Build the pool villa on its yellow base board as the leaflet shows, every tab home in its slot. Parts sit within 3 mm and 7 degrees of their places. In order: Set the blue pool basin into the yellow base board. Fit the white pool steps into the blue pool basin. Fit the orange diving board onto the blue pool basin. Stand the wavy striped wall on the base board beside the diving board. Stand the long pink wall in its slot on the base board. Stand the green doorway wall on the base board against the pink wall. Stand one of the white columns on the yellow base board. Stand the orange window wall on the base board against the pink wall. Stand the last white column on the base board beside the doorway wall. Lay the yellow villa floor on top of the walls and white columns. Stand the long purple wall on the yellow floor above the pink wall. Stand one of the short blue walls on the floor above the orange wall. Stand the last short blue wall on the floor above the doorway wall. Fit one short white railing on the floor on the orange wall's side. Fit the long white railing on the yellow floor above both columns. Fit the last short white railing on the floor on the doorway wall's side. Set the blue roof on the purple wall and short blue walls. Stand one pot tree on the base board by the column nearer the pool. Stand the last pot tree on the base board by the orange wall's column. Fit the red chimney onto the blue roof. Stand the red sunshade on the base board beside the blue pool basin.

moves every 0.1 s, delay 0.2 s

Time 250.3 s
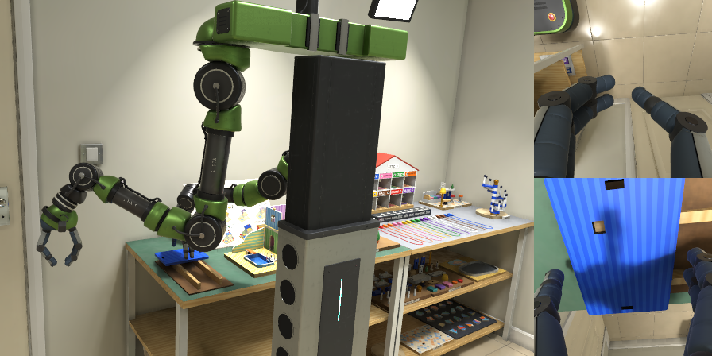C511 R423651666500600500554500416126t500425646i512574646m488574646e509573619 L363616537500600500408500460018t500518646i512483647m488483647e461590538

R502515501t500504500i500495500m500495500
R502511500t500512500i500488500m500488500
R502508500t500506502i500495502m500495502
Rt500514504i500490503m500490503
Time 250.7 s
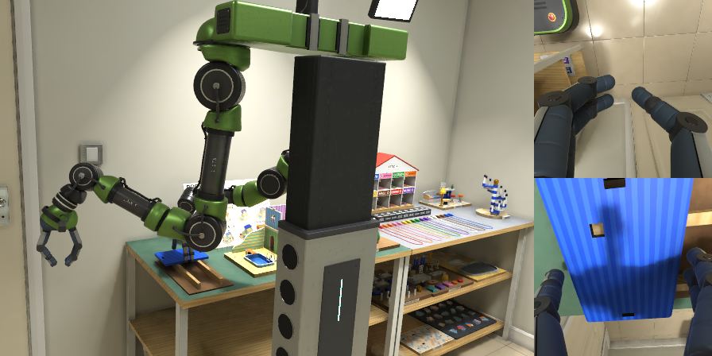C511 R423655666500600500554500416126t500426646i512573647m488573647e508572620 L364616537500600500408500460018t500518646i512483647m488483647e461590538

R501503499t500525505i500481505m500481505
R501503499t500529505i500478505m500478505
R502503499t500529504i500477504m500477504
hold
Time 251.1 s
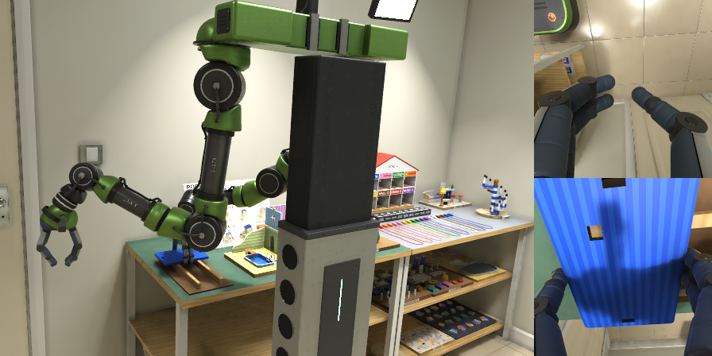C511 R423657666500600500554500416120t500432647i512568647m488568647e508571620 L364616537500600500408500460018t500518646i512483647m488483647e461590538

R502502499i500476504m500476504
R502500499
R502498499
R502496499
R502494499
R502491499
